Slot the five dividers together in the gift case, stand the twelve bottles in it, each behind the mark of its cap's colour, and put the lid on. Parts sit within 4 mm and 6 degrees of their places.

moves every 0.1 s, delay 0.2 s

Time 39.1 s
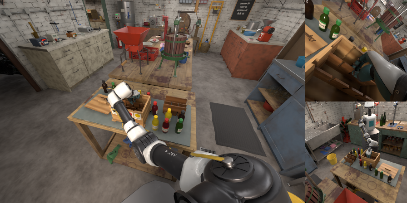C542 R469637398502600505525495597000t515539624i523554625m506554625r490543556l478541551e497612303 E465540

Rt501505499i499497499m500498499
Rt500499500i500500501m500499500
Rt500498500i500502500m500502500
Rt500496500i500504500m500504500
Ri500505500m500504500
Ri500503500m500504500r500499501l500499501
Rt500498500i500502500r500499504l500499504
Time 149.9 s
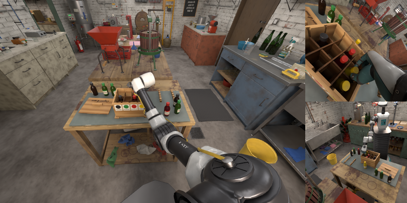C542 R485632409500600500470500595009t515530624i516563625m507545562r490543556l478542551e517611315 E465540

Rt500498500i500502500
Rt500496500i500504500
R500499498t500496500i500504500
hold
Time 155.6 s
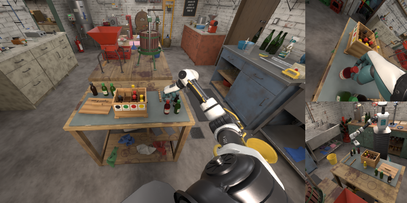C542 R530627392500600500402500520008t515530624i516564625m507543567r490540559l479540554e576596315 E465540

R470453499
R462458500
R457464500m500501499r500502499
R452471500
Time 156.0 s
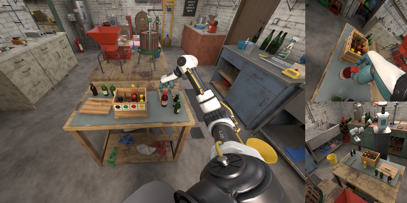C542 R524609392500600500402500520008t515530624i516564625m507544564r490541557l478541551e568593322 E465540

R449477500
R447482500
R446487500
R447491500
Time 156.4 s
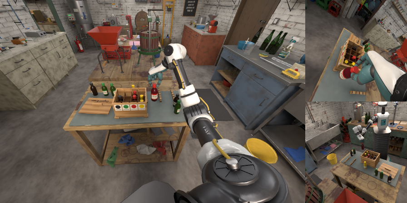C542 R504596393500600500402500520009t515530624i516564625m507545563r490543556l478541551e546593329 E465540

R449495500
R455498500
R464500499
R476501499
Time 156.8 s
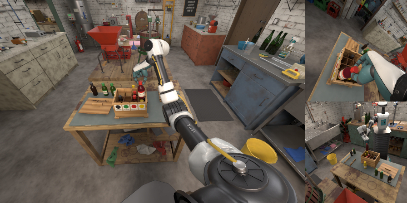C542 R483593394500600500402500520009t515530624i516564625m507545563r490543556l478541551e524590330 E465540

R487502499
R495501498
hold
R500498498
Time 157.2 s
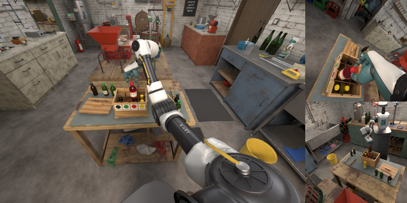C542 R472594395500600500402500520009t515530624i516564625m507545563r490543556l478541551e515588329 E465540

hold
hold
hold
R500503499
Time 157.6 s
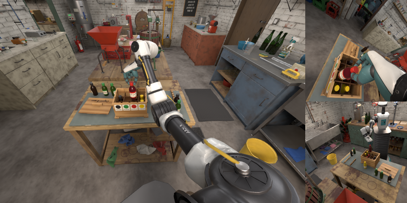C542 R472595395500600500402500520009t515530624i516564625m507545563r490543556l478541551e514589329 E465540

R500510500
R500520500500501500500
R500526499
R500527498
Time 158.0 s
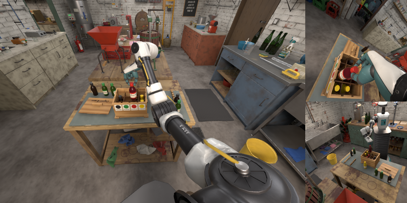C542 R472597395500600500402500520009t515530624i516564625m507545563r490543556l478541551e515590328 E465540

R500524497
R500525498t503516495
R500530498
R499535498
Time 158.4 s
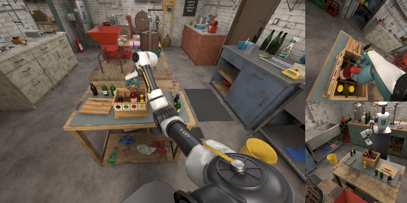C542 R472608395500600500402500521009t515530624i516564625m507545563r490543556l478541551e517596326 E465540

R499537498
R500533498
R500526498
R500518498
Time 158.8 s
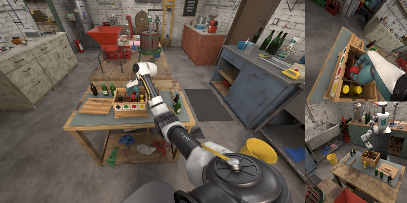C542 R472622395500600500402500521009t517530624i516564625m507545563r490543556l478541551e518602322 E465540

R499511498
hold
hold
R500498499
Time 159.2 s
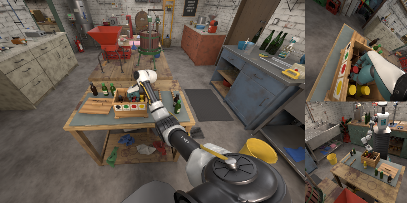C542 R472632395500600500402500521009t517530624i516563625m507545563r490543556l478541551e519605320 E465540

hold
hold
R500499498t500508498i500491498
Rt499500500i500499500
Rt500498500i500502500
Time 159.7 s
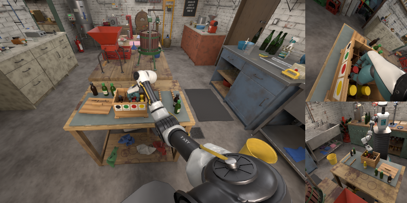C542 R472632395500600500402500521009t517530624i516563625m507545563r490543556l478541551e519605320 E465540

Rt500496500i501504500
R500499499
hold
Rt500499500i500501500m500500501r500499501l500500501
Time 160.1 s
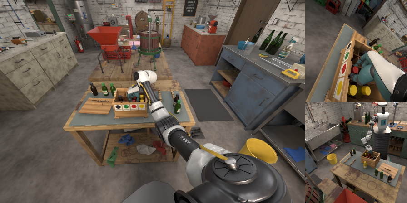C542 R472632395500600500402500521013t517527624i516566626m507545563r490543556l478541551e519605320 E465540

Rt499499500i499501500m500499505r500498504l500500503
R500494498m500499506r500499503l500499503
R500487499t499499500m500500506r500499506l501498505
R504479499t499498500i499502500m499500506l500499503
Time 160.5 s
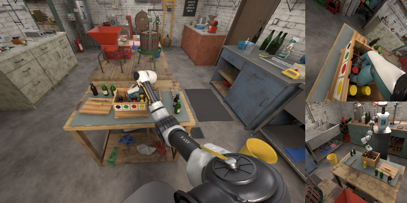C542 R472632395500600500402500521016t516525624i516568626m507544566r490542558l478541553e519605320 E465540

R513475499m499500502l500500503
R528477500m500500502r500500502l500500502
R544482501m500500502r500500502
R555488502r500500502
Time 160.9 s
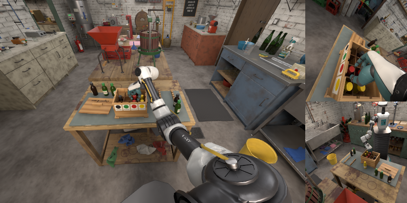C542 R475625395500600500402499521019t515524624i515570626m506544572r490541563l478540557e521604322 E465540

R560491502l501500501
R560494502m500500501r500499501
R560496501r500499501
R560498501l500499501
